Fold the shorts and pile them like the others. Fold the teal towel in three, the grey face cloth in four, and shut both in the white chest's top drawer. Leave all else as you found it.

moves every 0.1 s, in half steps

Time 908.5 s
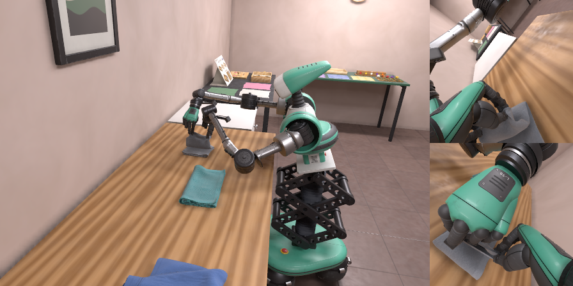C523 R475662667485599507479504402000t516534626i523548625m507547625r490543556l478542551e559629718 L500663665482597513479510403000t512464625i523450626m507449626r490457556l478458551e541660575

R506482529 L509490531496500501500
R506484527498500500500 L508492529
R506486525498500500500 L508494527498500502500
R505492513498500500500 L506498517498500500500
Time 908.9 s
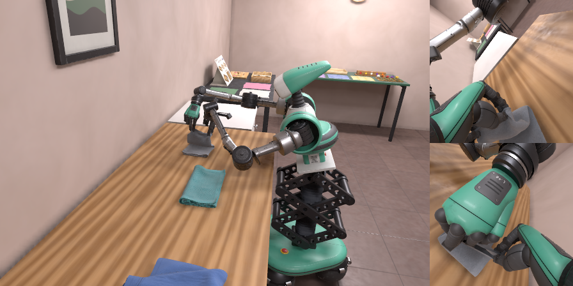C523 R476659672485599506479503402000t516534626i523548625m507547625r490543556l478542551e560629723 L501662670481597512479508403000t512464625i523450626m507449626r490457556l478458551e540658580

R501496506
hold
R500498498
hold
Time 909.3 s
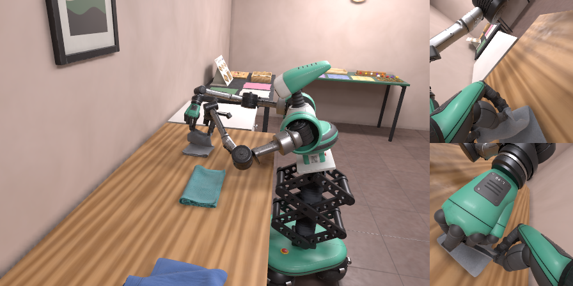C523 R476659673485599506479502402000t516534626i523548625m507547625r490543556l478542551e561629724 L501662671481598511479507402000t512464625i523450626m507449626r490457556l478458551e539658581

hold
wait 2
R498500490 L500500492502500500500
R498504482502500500500 L499502484
R497506476 L497504478504500499500
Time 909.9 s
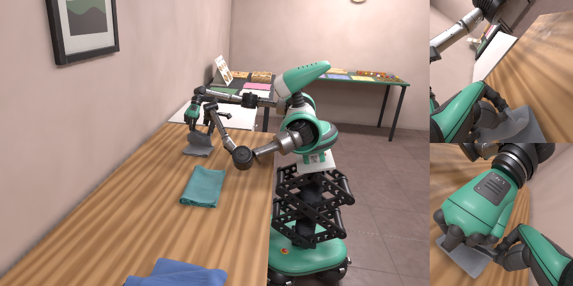C523 R476659671485599506479503402000t516534626i523548625m507547625r490543556l478542551e560629723 L501662669481597512479508403000t512464625i523450626m507449626r490457556l478458551e540659579

R497508476502500500500 L499504478504500499500
R496508474502500500500 L500504480504500499500
R497510476 L498506480504500499500
R494510475502500500500 L495508479506500499500
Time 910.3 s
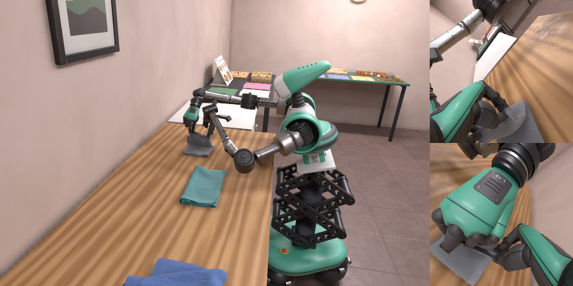C523 R475661666486599507479504402000t516534626i523548625m507547625r490543556l478542551e559629718 L501663665482597515479511403000t512464625i523450626m507449626r490457556l478458551e542660576

R494514475502500500500 L497510478
R494514473502500500500 L497512478504500499500
R494516475502500500500 L497512478504502499500
R495518477502500500500 L495514479506500499500
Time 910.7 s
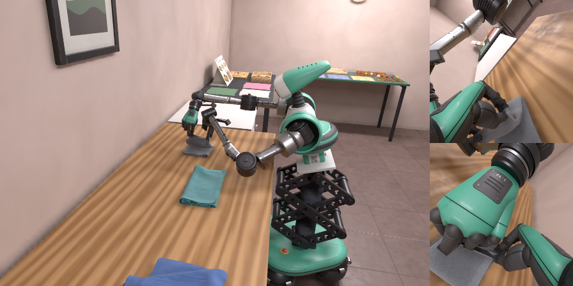C523 R474664661486599509479506402000t516534626i523548625m507547625r490543556l478542551e558630713 L500666661482597518479514403000t512464625i523450626m507449626r490457556l478458551e544663572

R497520476 L497518478
R497520478502500500500 L498518480504500499500
R496520480e500498482 L496516482504500499500
R496522482502500500500e498498482 L497518484504500499500
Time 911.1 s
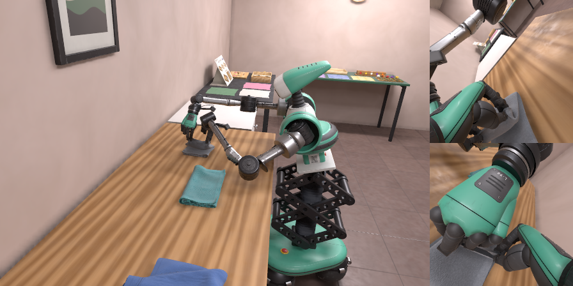C523 R473669657487599510479507402000t516534626i523548625m507547625r490543556l478542551e557630708 L499669657483596521479517404000t512464625i523450626m507449626r490457556l478458551e547665568

R497522484e499500484 L499518486504500499500
R499522484e499502484 L499518488
R497520488502500500500e500502484 L498514490504500499500
R500520490e499504486 L500516490
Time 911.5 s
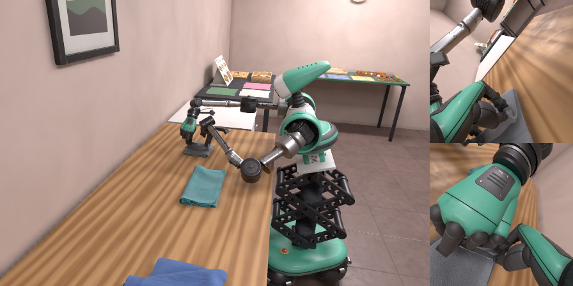C523 R472673654487599511479508403000t516534626i523548625m507547625r490543556l478542551e557630705 L498672654483596523479520404000t512464625i523450626m507449626r490457556l478458551e549667566

R498520490e499508488 L500516492
R497512495e503504493 L499508494
hold
hold
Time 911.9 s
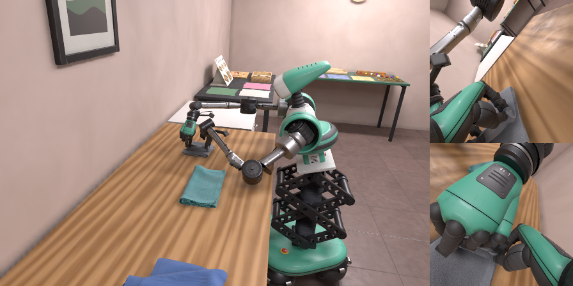C523 R472676653487598511479508403000t516534626i523548625m507547625r490543556l478542551e557631703 L498675653483596524479520404000t512464625i523450626m507449626r490457556l478458551e550668564

hold
hold
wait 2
Rt501523492i498494498m499495496r500499501l500500501 Lt505480493i498507497m498509495r500500501l500500501
Rt500508496i500506501m500507499r500500503l500500503 Lt504494497i500496500m499497498r500500503l500500503
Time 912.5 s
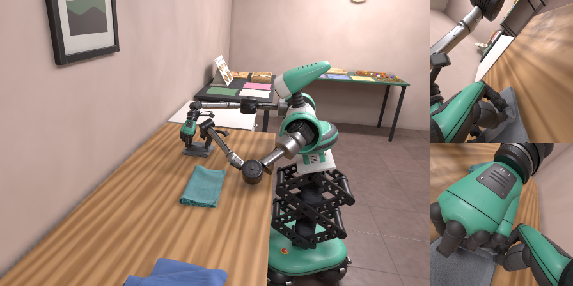C523 R472676653487598511479508403000t516535626i524549625m507548625r490543556l478542552e557631703 L498675653483596524479520404000t512464625i523449626m507448626r490457557l478458552e550668564

Rt499493499i501518501m500520501r500498508l501498506 Lt503508499i501485501m499484499r500501506l501502507
Rt498487499i501519501m499517500r500498508l501498506 Lt503513500i500482500m500483499r500502505l501502504
Rt498485500i499518499m499518500 Lt502516501i500484499m500485500r500501503l500501502
Rt499492500i499512498m499511500r500499503l500499503 Lt500508500i500493499m500494500r500500502l500500502
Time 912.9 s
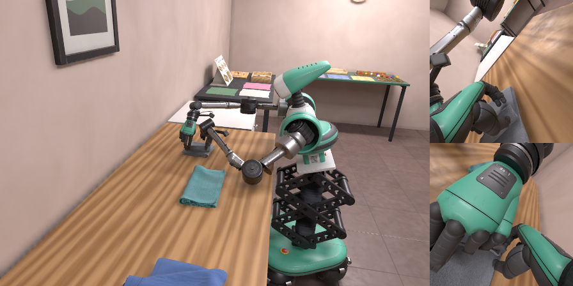C523 R472676653487598511479508403032t515524624i524570626m506570625r490541565l479540558e557631703 L498675653483596524479520404031t515476624i524430625m506430625r490459562l478460557e550668564

Rt500498500i500503498m500504500 Lt500502500r500500502
Ri500499499m501499500 Lr500500502
Lr500500502l501500501
Lr500501501
Rm500499500 Lr500501501
Lr500501501l500500501
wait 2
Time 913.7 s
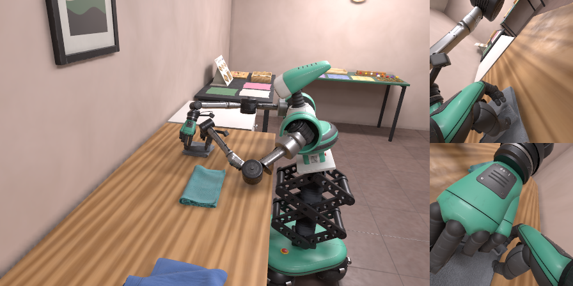C523 R472676653487598511479508403033t515523624i523571625m507570625r490540566l478539560e557631703 L498675653483596524479520404032t515477624i524430625m506430625r490460566l478461560e550668564

hold
R499494496 L501494496
R499488494 L501488494
R498482490 L502482489
R498482492 L501482487
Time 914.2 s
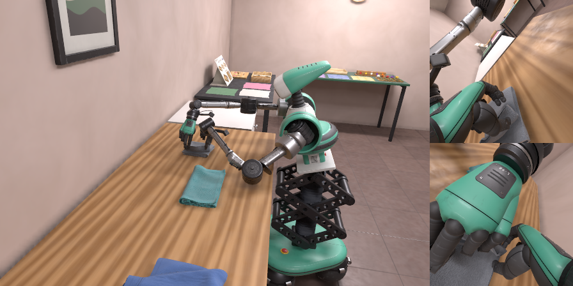C523 R472674652487598511479508403033t515523624i523571625m507570625r490540566l478539560e557630701 L498673652483596524479520404032t515477624i524430625m506430625r490460566l478461560e550667564

R496482493498500502500 L503482485498502500500
R497482495 L501482485494502501500
R497482495497500503500 L501482487490500502500
R499484494495500503500 L501482487490500500500
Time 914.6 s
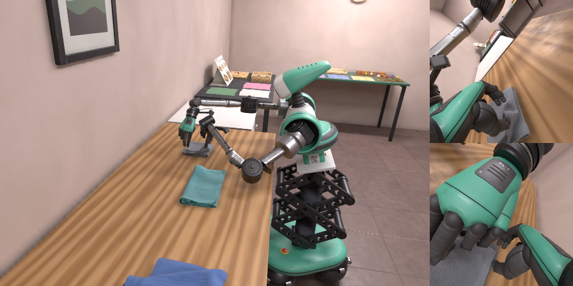C523 R471671650486598510479507402033t515523624i523571625m507570625r490540566l478539560e557629699 L498670649483596521479517404032t515477624i524430625m506430625r490460566l478461560e549665563

R499486496495500503500 L503484487490500500500
R498488498497500503500 L501488487490500502500
L500494492494500501500
hold
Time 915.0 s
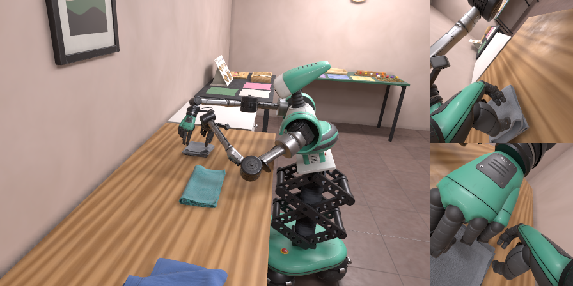C523 R470668650484598507479504402033t515523624i523571625m507570625r490540566l478539560e557628701 L499667647482597515479511403032t515477624i524430625m506430625r490460566l478461560e548663563

R502498500
hold
hold
hold
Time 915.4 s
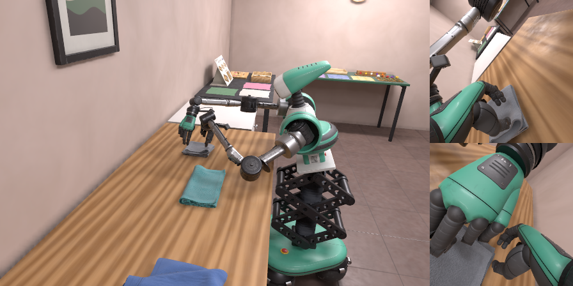C523 R471668650484598507479504402033t515523624i523571625m507570625r490540566l478539560e557628701 L499667647482597515478511403032t515477624i524430625m506430625r490460566l478461560e548663563

R503486516496506501500t500497500i500503500m500504500
R507474531495514503500t500491500i500508500m500509500e504492575
R512466546493518504500 L502498502
R516468546492518502500
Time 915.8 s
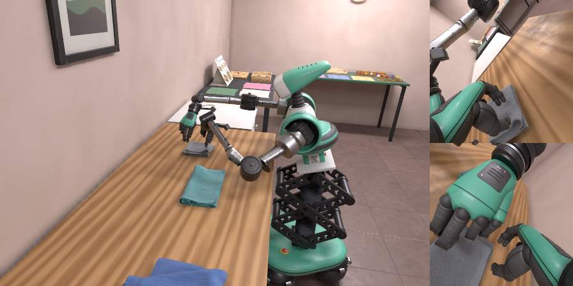C523 R472664655483598506472501404047t515516624i523578625m507578625r490540566l478539560e558627713 L499667647482597515478511403032t515477624i524430625m506430625r490460566l478461560e548663563

R517472548492520502500
R517474548490522502500
R520478553490522502500
R524478554490524502500
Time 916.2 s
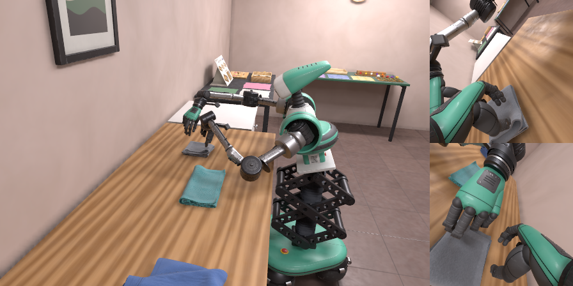C523 R475659664482598502458494410050t515514624i523579625m507579625r490540566l478539560e562627729 L499667646482597515478511403032t515477624i524430625m506430625r490460566l478461560e548663563

R527480556491526504500e540492579
R531482557489526505500e546490580
R534482560489526505500 Le499494496
R536484562488526503500
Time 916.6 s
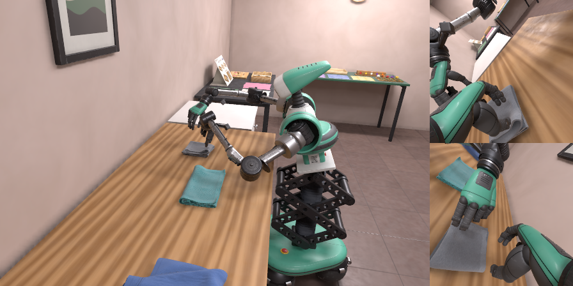C523 R480656674479598499444487418050t515514624i523579625m507579625r490540566l478539560e571625745 L499667647482597515478511403032t515477624i524430625m506430625r490460566l478461560e548662562

R536484562488526503500
R538488561488528503500
R538488561489528505500
R540490561491528504500
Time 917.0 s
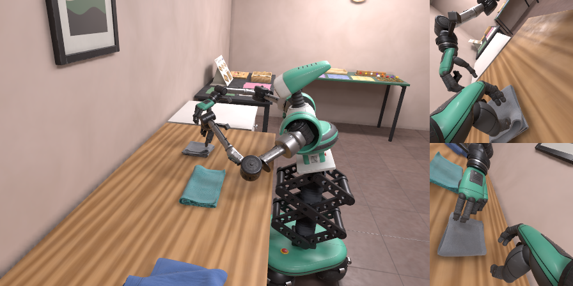C523 R488653688475597495429478433050t515514624i523579625m507579625r490540566l478539560e583626757 L499667647482597515478511403032t515477624i524430625m506430625r490460566l478461560e548662562

R540490559489526505500
R539492557489526506500
R537492557488528511500e573502541
R537494555488528513500
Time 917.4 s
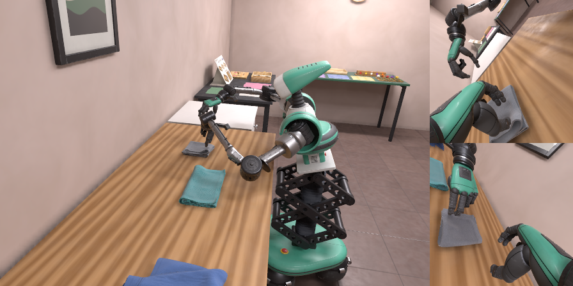C523 R496651700469595492419469450050t515514624i523579625m507579625r490540566l478539560e597627767 L499667647482597515478511403032t515477624i524430625m506430625r490460566l478461560e548662562

R539494555488528513500
R538496553490526512500
R538496551490526512500
R537496547490526512500
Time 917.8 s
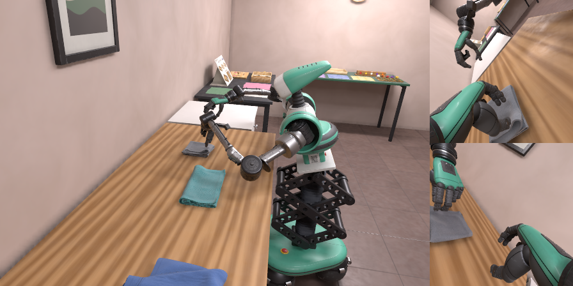C523 R503650711458590492415458469050t515514624i523579625m507579625r490540566l478539560e612629773 L499667647482597515478511403032t515477624i524430625m506430625r490460566l478461560e548662562

R536496543490524512500
R534498542490522512500
R532498542490522510500
R529500537492520508500
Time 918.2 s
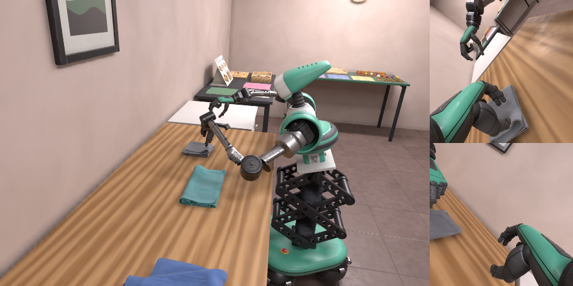C523 R509649718450586493415450484050t515514624i523579625m507579625r490540566l478539560e624631775 L499667647482597515478511403032t515477624i524430625m506430625r490460566l478461560e548662562

R519498522495512505500
R508500508
hold
hold
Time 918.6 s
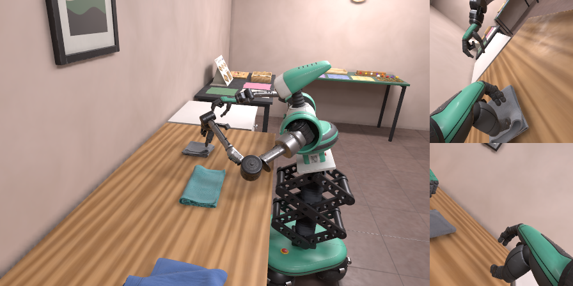C523 R512649722447585494416447492050t515514624i523579625m507579625r490540566l478539560e629631775 L499667647482597515478511403032t515477624i524430625m506430625r490460566l478461560e548662562

hold
E498500
E485503
E459507
E425512
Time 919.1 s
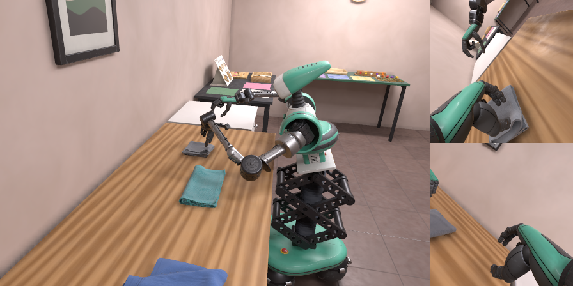C523 R512649723447585494416447492050t515514624i523579625m507579625r490540566l478539560e629631775 L499667647482597515478511403032t515477624i524430625m506430625r490460566l478461560e548662562

E391517
E363522
E346525
E341525
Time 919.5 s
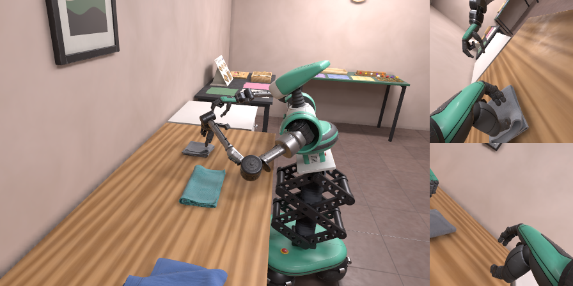C523 R512649723447585494416447492050t515514624i523579625m507579625r490540566l478539560e629631775 L499667647482597515478511403032t515477624i524430625m506430625r490460566l478461560e548662562

E348524
E366521
E395517
E431511
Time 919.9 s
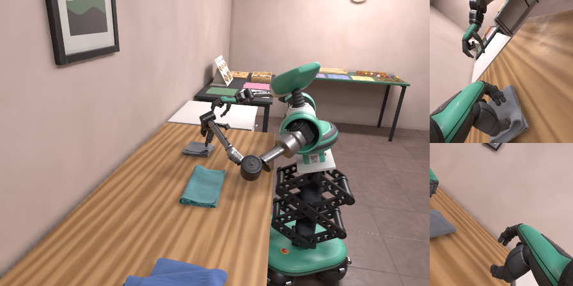C523 R512649722447585494416447492050t515514624i523579625m507579625r490540566l478539560e629631775 L499667647482597515478511403032t515477624i524430625m506430625r490460566l478461560e548662562

hold
hold
hold
hold
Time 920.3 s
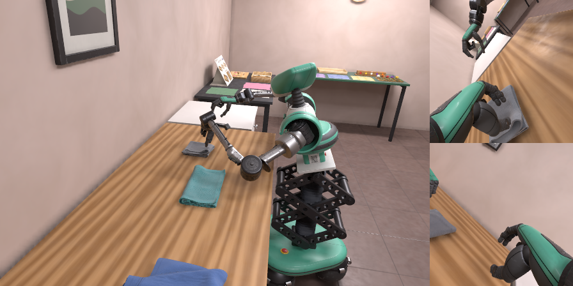C523 R512649722447585494416447492050t515514624i523579625m507579625r490540566l478539560e629631775 L499667647482597515478511403032t515477624i524430625m506430625r490460566l478461560e548662562

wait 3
E510499
E532495
E565490
E599484
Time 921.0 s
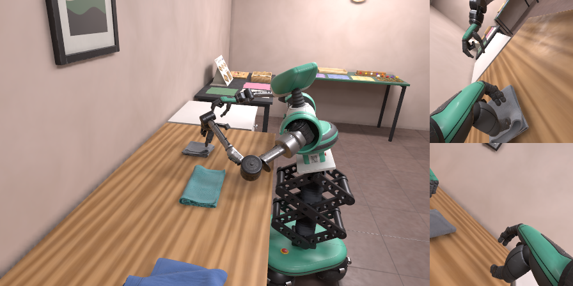C523 R512649722447585494416447492050t515514624i523579625m507579625r490540566l478539560e629631775 L499667647482597515478511403032t515477624i524430625m506430625r490460566l478461560e548662562

E629479
E649476
E659475
E656475
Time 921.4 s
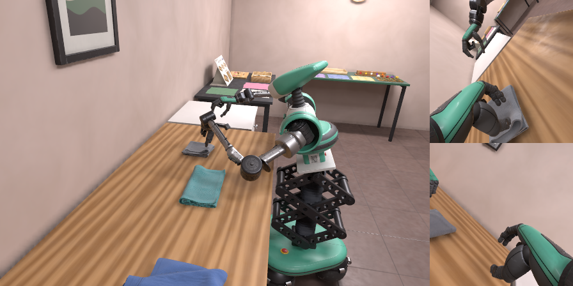C523 R512649722447585494416447492050t515514624i523579625m507579625r490540566l478539560e629631775 L499667647482597515478511403032t515477624i524430625m506430625r490460566l478461560e548662562

E641478
E615482
E580487
hold
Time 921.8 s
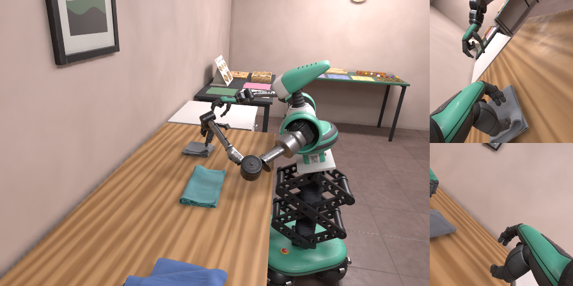C523 R512649723447585494416447492050t515514624i523579625m507579625r490540566l478539560e629631775 L499667647482597515478511403032t515477624i524430625m506430625r490460566l478461560e548662562

hold
hold
hold
hold
hold
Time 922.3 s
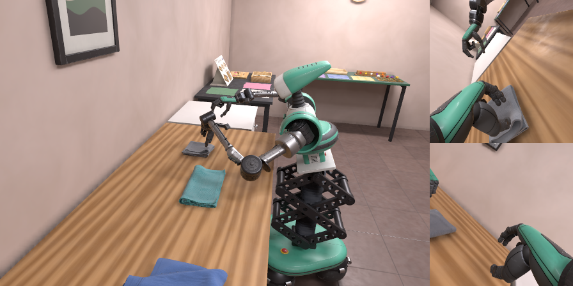C523 R512649722447585494416447492050t515514624i523579625m507579625r490540566l478539560e629631775 L499667647482597515478511403032t515477624i524430625m506430625r490460566l478461560e548662562

hold
L485500497502500500500t500505500i500495500m500495500
L471500496t500506500i500494500m500494500
L462502496503500497500
L460502496505500497500
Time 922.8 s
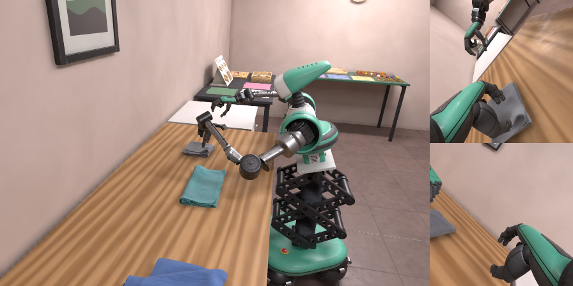C523 R512649722447585494416447492050t515514624i523579625m507579625r490540566l478539560e629631775 L494667646483597516478513403043t515482624i524424625m506424625r490460566l478461560e546661564

L458504497506500499500
L456504497506500499500
L457508499505500497500
L455510502505500497500
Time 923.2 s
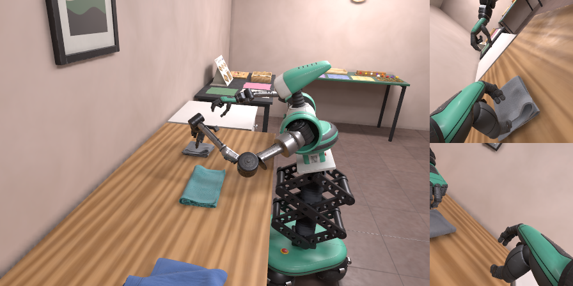C523 R512649722447585494416447492050t515514624i523579625m507579625r490540566l478539560e629631775 L485668646485597521479517404044t515483624i524424625m506424625r490460566l478461560e544660568

L454516504505500497500
L456520504506500499500
L466524503506500499500
L476526501
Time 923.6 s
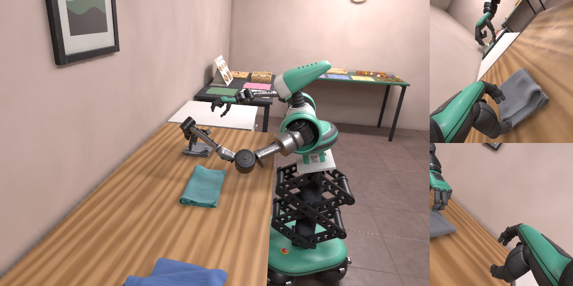C523 R512649723447585494416447492050t515514624i523579625m507579625r490540566l478539560e629631775 L477672647487596524479521405044t515483624i524424625m506424625r490460566l478461560e542660574

L486528501502500500500
L492530502
L498522500
hold
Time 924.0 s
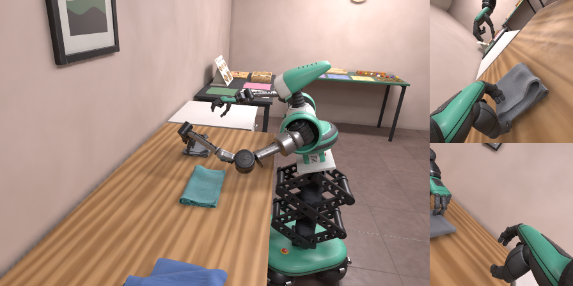C523 R512649722447585494416447492050t515514624i523579625m507579625r490540566l478539560e629631775 L475678647488596525479522405044t515483624i524424625m506424625r490460566l478461560e542661576

hold
hold
L500502500
L500508502500498500500
L500510502
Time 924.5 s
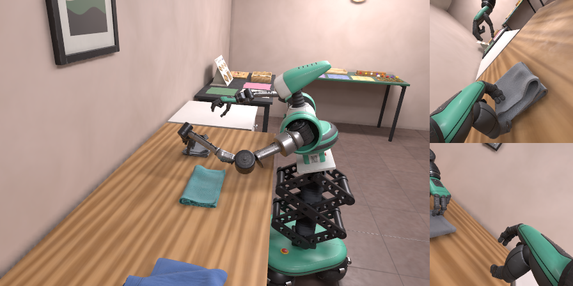C523 R512649723447585494416447492050t515514624i523579625m507579625r490540566l478539560e629631775 L475679647488596525479522405044t515483624i524424625m506424625r490460566l478461560e542661575

L500508502
L500504500
hold
hold
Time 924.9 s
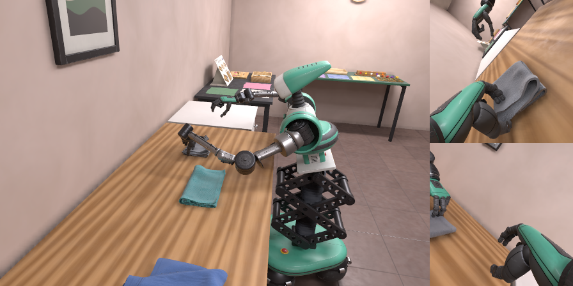C523 R512649722447585494416447492050t515514624i523579625m507579625r490540566l478539560e629631775 L475680647487596525480522405044t515483624i524424625m506424625r490460566l478461560e542662575

hold
L500502502
L500504502
L500506502
L500506500
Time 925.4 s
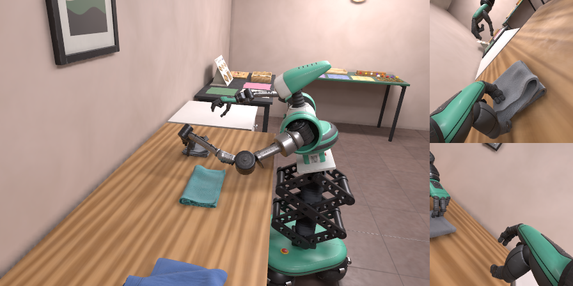C523 R512649722447585494416447492050t515514624i523579625m507579625r490540566l478539560e629631775 L475681647487596525480522405043t515483624i524424625m506424625r490460566l478461560e542662575

hold
L498504502
hold
hold
L500506500m500500501
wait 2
L500504500i500499501
hold
Lm500499500
